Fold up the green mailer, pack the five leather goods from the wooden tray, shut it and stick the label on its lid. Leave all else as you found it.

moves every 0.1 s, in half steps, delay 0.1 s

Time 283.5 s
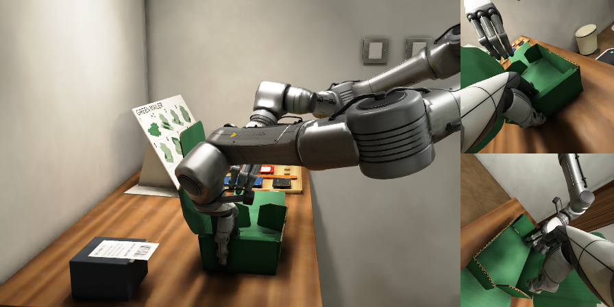C512 R507581535467594500482493402064t512510634i525591635m507591635r489592631e584543622 L496605491500600500476500403029t515468636i526422637m506423638r489426634e553528418

R484514551496498511500
R496504519
hold
hold
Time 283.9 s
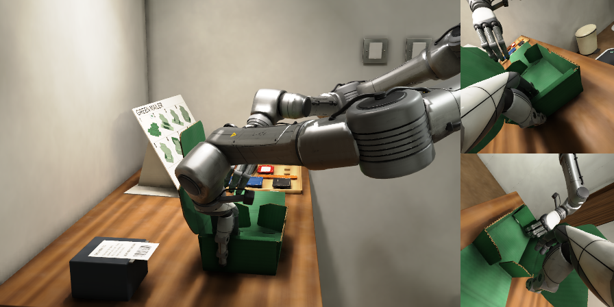C512 R504583544461592497484490402064t512510634i525591635m507591635r489592631e590543629 L496605491499600500476500403029t515468636i526422637m506423638r489426634e553528418

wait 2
Rt500499500i500503500m500501500
Rt498487500i501517496m500510498r500504500
Rt495468495i501533489m500524494r500518496
Rt495459485i500540482m500540484r500531491
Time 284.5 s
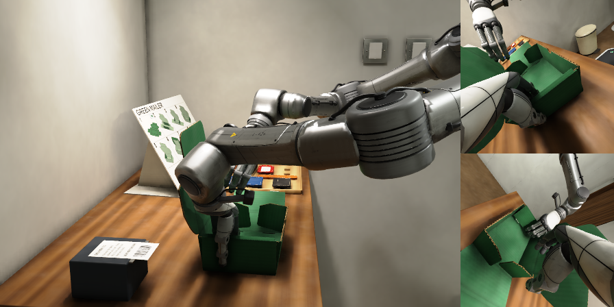C512 R504584544461592497483490402072t511507634i525597634m507594635r489593631e590543629 L496605491499600500476500403029t515468636i526422637m506423638r489426634e553528418

Rt496466482i499532481m500535483r500538483
Rt498482486r500531482
Ri500507494m500512491
Rr500508493
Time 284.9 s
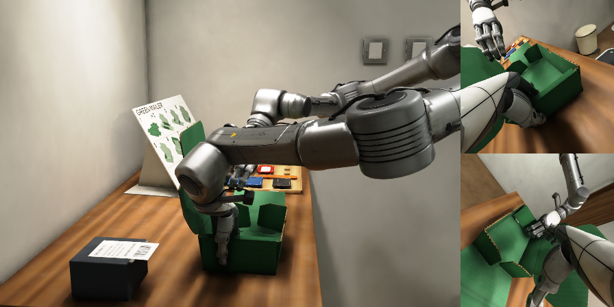C512 R504583543461592497483490402103t506463617i525640613m507636617r489635615e590543629 L496605491499600500476500403029t515468636i526422637m506423638r489426634e553528418

Rt500499499
R505498499497512498500t500502501i500497503m500495505r500496504
R512498495490534497500t501507504i500493507m500491509r500492508
R517498494487550495500t501508508i500490509m500488510r500489510
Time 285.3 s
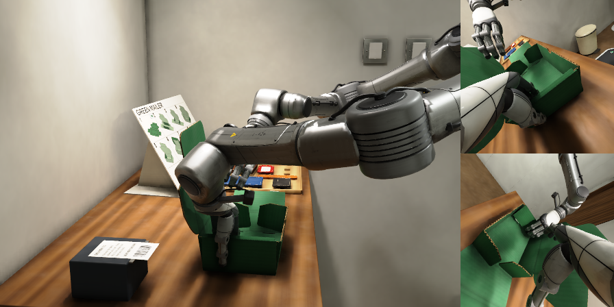C512 R504584543461592498480489403103t506461615i525641612m507641614r488641610e591544629 L496605491500600500476500403029t515468636i526422637m506423638r489426634e553528418

R519498495487554495500t501511509i500490509m500489509r500489509
R520496493488554497500t501512507i500490508m500489508r500489509
R520496493488554497500t501510505i500490508m500495504r500496504
R518498492488556497500t501506502i500495504m500496503r500496503
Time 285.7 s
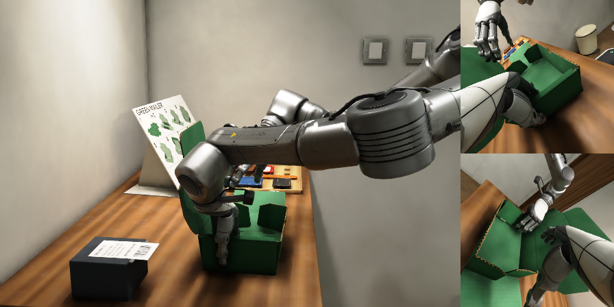C512 R508583542465594502445482419103t507474625i525629624m507626627r488627622e598559623 L496605491499600500476500403029t515468636i526422637m506423638r489426634e553529418

R516500493489556496500t500501501i500499500m500499500
R517504491487556495500t498498499i500497501m500496501
R515506490487554495500t499495497i500498501m500499500
R515508490489554496500t500500499m500500501
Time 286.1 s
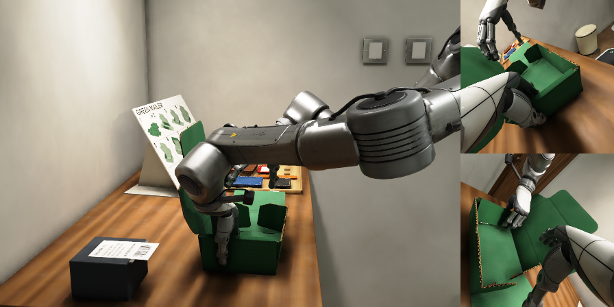C512 R511583541471596505416477450103t507479628i525624628m507622629r488623625e604573610 L496605491500600500476500403029t515468636i526422637m506423638r489426634e553529418

R513508489489556496500
R512510486489556496500t500505502i500497501m500498500
R512510486490554494500t499515505i500491503m500495501e493514436
R512510486490554494500t500501500i500501500m500501500e481498457
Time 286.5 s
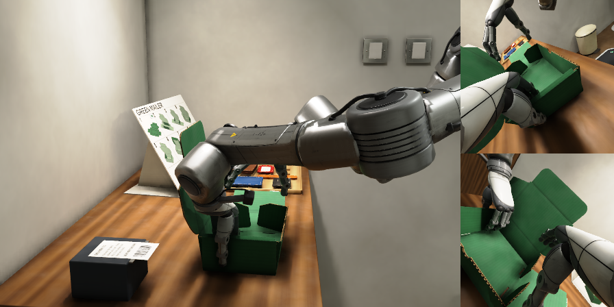C512 R514585539477597506403478490103t508480627i525621629m507622630r488623625e607582593 L496605491499600500476500403029t515468636i526422637m506423638r489426634e553529418

R511510488489556496500e473490466
R509508492490544497500t499493497e478492471
R506502497497520498500
hold
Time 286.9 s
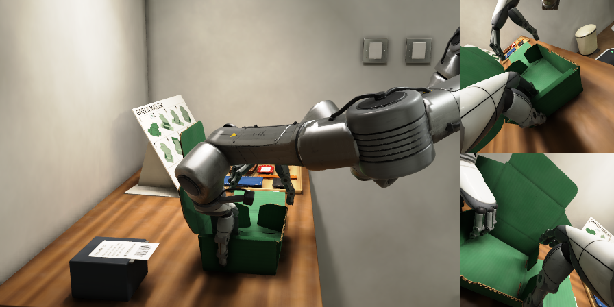C512 R517588536482598505406482528103t508481628i525622629m507622630r488623625e604581585 L496605491499600500476500403029t515468636i526422637m506423638r489426634e553529418

R502500501
hold
R502508501
R502522504
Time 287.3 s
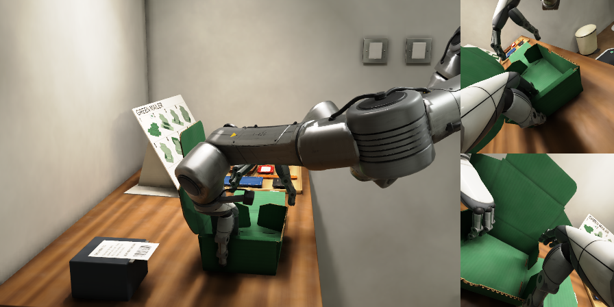C512 R517588536483598505406482530103t508480627i525622629m507623630r488623625e603581585 L496605491499600500476500403029t515468636i526422637m506423638r489426634e553529418

R501528505
R502526504
R502520501e503500506
R502514501e496496511
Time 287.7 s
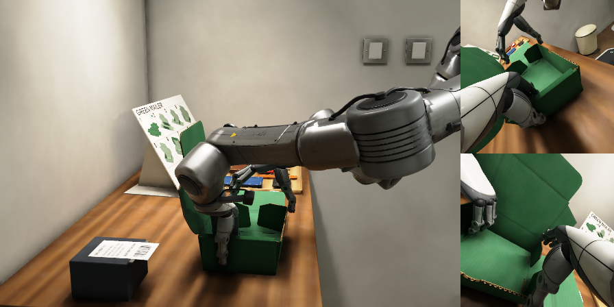C512 R517593536483598505406482530103t508480627i525622629m507623630r488623625e606582585 L496605491499600500476500403029t515468636i526422637m506423638r489426634e553529418

R502508501e491492516
R502506501e488490516
R501502503e490490513
hold
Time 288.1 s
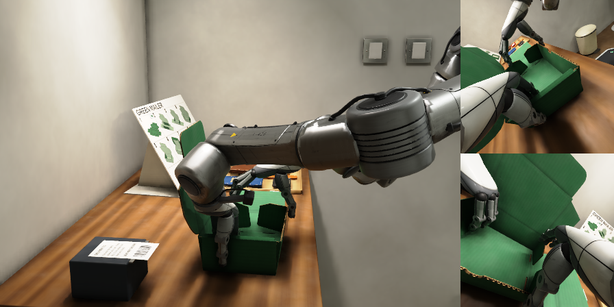C512 R517596536483598505406482530103t508480627i525622629m507623630r488623625e605581588 L496605491499600500476500403029t515468636i526422637m506423638r489426634e553529418

hold
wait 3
Rm499500500
R503500502
hold
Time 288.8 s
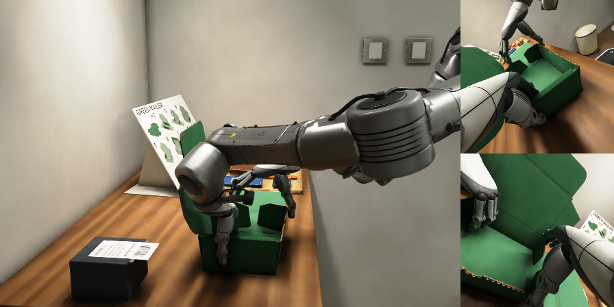C512 R517596536483598505406482530103t508480627i525622629m506623629r488623625e604581589 L496605491499600500476500403029t515468636i526422637m506423638r489426634e553528418

Rm500499500
hold
Lt501496499i499509499m500509498r500507498
Lt500499500i500503500m500503500r500502500
Rm500498501 Lt500499500i500499500m500499500r500499500
Lt500498500
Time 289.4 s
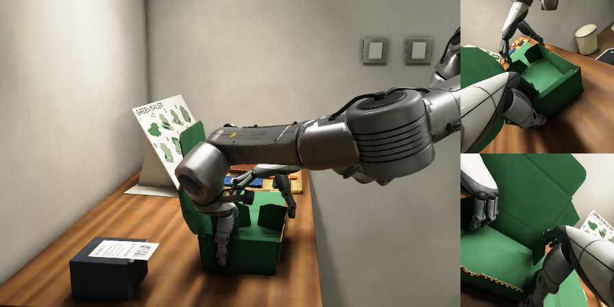C512 R517596537483598505406482530103t508480627i525622629m506623629r488623625e605581589 L496605491499600500476500403031t515471636i526423637m506424638r489427634e553528418

Li500498500m500498500r500498500
Lt500499499i500499500m500499500
Rm501498500 Lt500501499i500497500m500497500r500497500
Lt499505498i500496498m500496498r500494498
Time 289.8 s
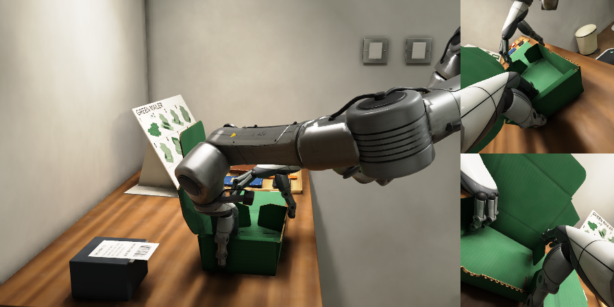C512 R517596536483598505406482530103t508480627i525622629m506623630r488623625e605581589 L496605491499600500476500403035t515471636i526420638m506421638r489424634e553529418

Lt499508498i499496498m500495497r500493498
Lt499509499i499494498m500493497r500494498
Rm500499501 Lt499507499i499493498m500493497r500496499
Lm500498500r500499499
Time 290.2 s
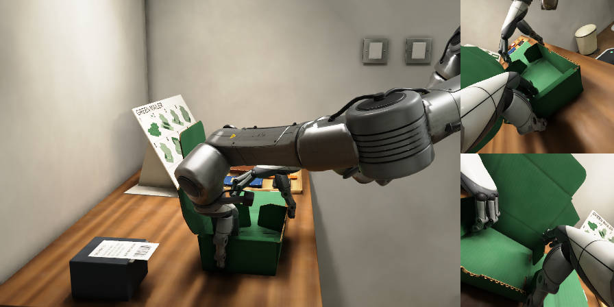C512 R517596536483598505406482530103t508480627i525622629m507622629r488623625e605581589 L496606491500600500476500403048t514479634i525414635m506415635r489417632e553529418

L502498501500498500500t500501500i499498499m500502501
L502494504500496500500i500503501m500504501
L506490506500492500500i501505501
L507488508500492500500i501505501m500503500
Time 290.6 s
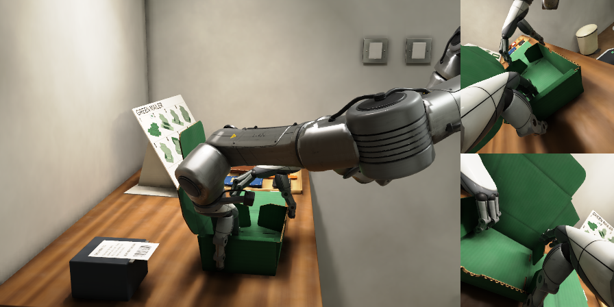C512 R517596536483598505406482530103t508480627i525622629m507623630r488623625e605581589 L496606491500600500477500403054t513482634i524410634m506413635r489416631e553529418

L505488507500492500500i500504501
L505488507500490500500
L506488506499490502500
L504492505m500499500
